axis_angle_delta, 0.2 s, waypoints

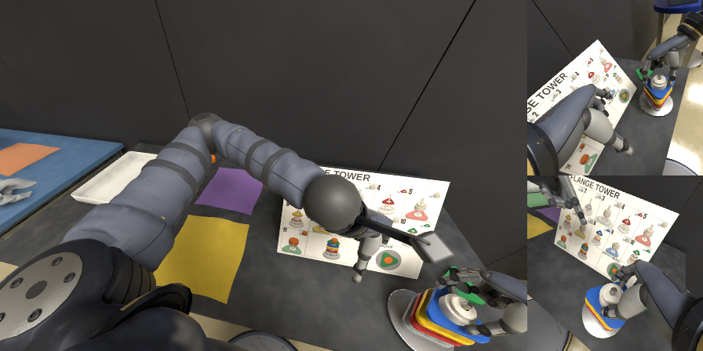R 398 -255 151, -21 34 -92, 85 53 0, 51, tips 17 10 126, 22 83 128, 5 68 119, -10 42 57, -22 41 51. L 368 -71 222, -12 -32 -94, -94 35 0, 72, tips 15 12 123, 15 -106 124, 6 -43 74, -10 -40 66, -21 -39 60. Base. Head 30 42. Camera 123 42 584, 64 37 -67, 50 -87 0

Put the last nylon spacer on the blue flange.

right position: -0.2 -0.1 0.0; rotation: -0.31 0.79 0.53 0.3; gripper: 6.5; thumb: -0.1 -1.8 -0.2; index: -0.5 1.9 -0.3; middle: 0.1 -2.5 -4.4; ring: 0.0 -0.2 0.8; little: 0.1 -0.2 0.7
left position: 0.0 0.0 0.0; gripper: 7.2; thumb: 0.0 0.0 0.0; index: 0.0 0.0 0.0; middle: 0.0 0.0 0.0; ring: 0.0 0.0 0.0; little: 0.0 0.0 0.0
base: 0.0 0.0 0.0
